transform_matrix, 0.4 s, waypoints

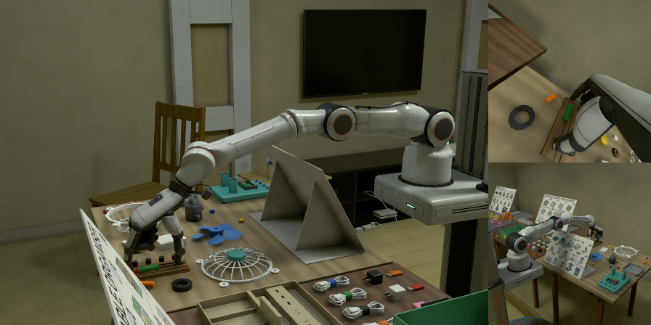R 957 89 37, 2 0 -100, 100 6 2, 74, tips 22 1 176, 21 131 178, 9 62 105, -14 57 94, -30 55 85. Base. Camera 1102 1332 631, -29 -92 -26, -95 31 -1
matrix: -0.064 0.998 0.021 0.957 0.998 0.065 -0.004 0.089 -0.006 0.021 -1.000 0.037; gripper: 0.074; thumb: 0.022 0.001 0.176; index: 0.021 0.131 0.178; middle: 0.009 0.062 0.105; ring: -0.014 0.057 0.094; little: -0.030 0.055 0.085
base: 0.000 0.000 0.000

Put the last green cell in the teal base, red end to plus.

matrix: -0.064 0.998 0.015 0.954 0.998 0.064 -0.003 0.089 -0.004 0.015 -1.000 0.037; gripper: 0.065; thumb: 0.022 0.009 0.177; index: 0.021 0.125 0.179; middle: 0.009 0.062 0.102; ring: -0.014 0.057 0.090; little: -0.030 0.056 0.082
